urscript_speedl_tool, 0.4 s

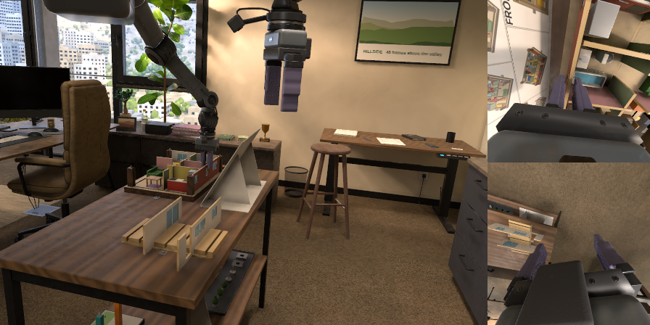R 70 64 705, 0 100 0, 22 0 -98, 94. L -141 442 1621, 0 100 0, -97 0 25, 19. Base. Camera 544, 1 25 97, 100 -5 0

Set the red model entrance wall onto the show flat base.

speedl(in_tool([0.000, 0.000, 0.000, 0.00, 0.00, 0.00]), a=5) # right
rq_move(0) # right
speedl(in_tool([0.058, 0.026, -0.106, 0.00, -0.01, 0.26]), a=5) # left
rq_move(180) # left
set_base([0.000, 0.000, 0.000])
